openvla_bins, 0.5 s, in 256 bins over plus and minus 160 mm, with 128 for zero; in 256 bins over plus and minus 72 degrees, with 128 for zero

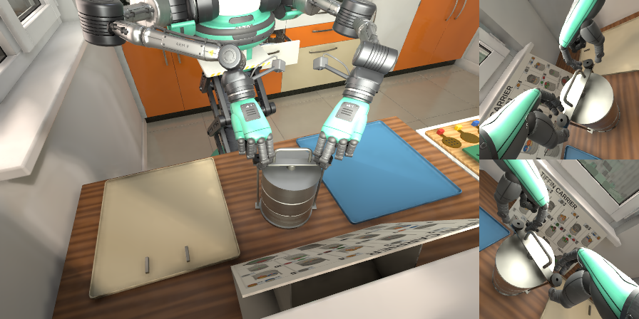R 44 -9 599, 4 71 70, 36 64 -68, 34, tips 15 22 125, 24 71 126, 7 72 125, -10 41 63, -21 39 58. L 205 -9 589, 6 71 70, 60 -59 54, 34, tips 14 -22 124, 24 -71 125, 6 -71 125, -10 -41 64, -21 -40 58. Base. Camera 624, -5 -71 -70

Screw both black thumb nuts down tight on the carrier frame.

128 128 127 126 94 93 91 128 128 128 128 128 128 128 128 128 128 127 129 128 128 129 127 129 129 124 68 68 90 128 128 128 128 128 128 128 128 128 128 129 129 128 128 129 128 128 128
